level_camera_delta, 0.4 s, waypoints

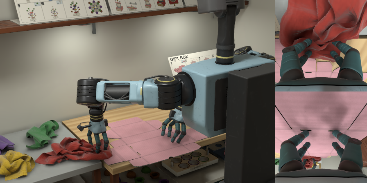R 129 803 1690, -36 91 -20, 50 1 -87, 58, tips 19 -38 130, 19 36 131, -19 39 131, -19 -39 131. L -203 805 1615, -2 100 3, -50 -3 87, 49, tips 19 35 131, 19 -31 130, -19 -34 131, -19 35 131. Base. Camera 827, -1 32 95, 100 3 0

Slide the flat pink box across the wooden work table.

R499504500499500500507t500497500i500503500m500500500r500500500 L500502500502500500477t500488498i500516497m500517497r500483497 B501500500
